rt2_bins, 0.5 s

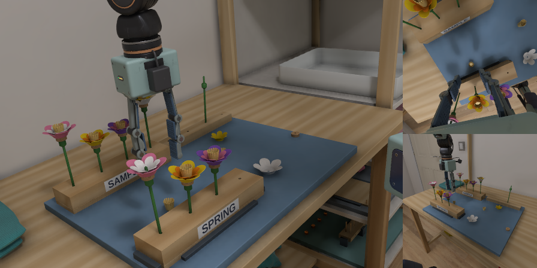R 403 385 148, 0 0 -100, 24 -97 0, 55. Base. Camera -259 545 470, 86 -32 -40, -38 -92 -10

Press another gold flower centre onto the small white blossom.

0 134 125 72 128 128 162 154 128 128 128
